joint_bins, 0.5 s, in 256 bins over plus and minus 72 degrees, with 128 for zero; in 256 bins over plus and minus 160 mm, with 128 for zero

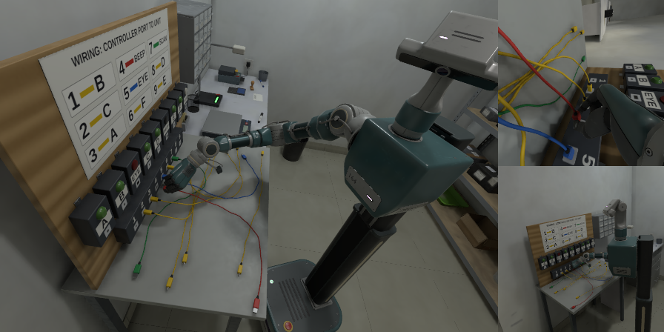R joints 16 49 -18 88 72 -37 -85, 619 -331 861, 67 -26 -69, 37 93 0, 5, tips 14 32 124, 16 58 126, 7 45 63, -10 43 56, -22 42 51. Torso joints 731. Base. Camera 610 337 1562, -32 -69 -65, -94 30 15

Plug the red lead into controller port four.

132 125 127 125 120 129 135 0 128 128 128 128 128 128 128 128 128 128 128 128 128 128 128 128 128 128 128
